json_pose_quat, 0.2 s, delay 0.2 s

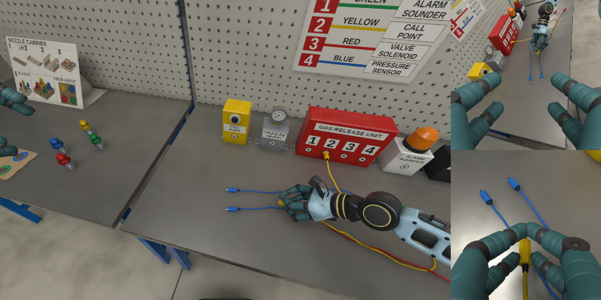R 399 -181 935, 43 65 -63, 82 -57 -2, 0, tips 19 -4 130, 19 6 132, -19 12 131, -19 -13 131. L 341 307 1279, 18 -87 -46, -93 0 -36, 51, tips 19 33 131, 19 -33 131, -19 -33 131, -19 33 131. Base. Head 0 48. Camera 132 0 1456, 67 0 -74, 0 -100 0
{"right": {"position": [0.399, -0.181, 0.935], "rotation": [0.208, -0.801, -0.417, -0.375], "gripper": 0.000, "thumb": [0.019, -0.004, 0.130], "index": [0.019, 0.006, 0.132], "middle": [-0.019, 0.012, 0.131], "ring": [-0.019, -0.013, 0.131]}, "left": {"position": [0.341, 0.307, 1.279], "rotation": [0.235, 0.538, -0.665, 0.461], "gripper": 0.051, "thumb": [0.019, 0.033, 0.131], "index": [0.019, -0.033, 0.131], "middle": [-0.019, -0.033, 0.131], "ring": [-0.019, 0.033, 0.131]}, "base": [0.000, 0.000, 0.000], "head": [-0.001, 0.838]}

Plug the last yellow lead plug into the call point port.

{"right": {"position": [0.467, -0.132, 0.953], "rotation": [0.121, -0.881, -0.275, -0.366], "thumb": [0.019, 0.018, 0.117], "index": [0.019, -0.028, 0.107], "middle": [-0.019, -0.022, 0.110], "ring": [-0.019, 0.020, 0.111]}, "left": {"position": [0.340, 0.307, 1.280], "thumb": [0.019, 0.034, 0.131], "index": [0.019, -0.034, 0.131], "middle": [-0.019, -0.034, 0.131], "ring": [-0.019, 0.034, 0.131]}}
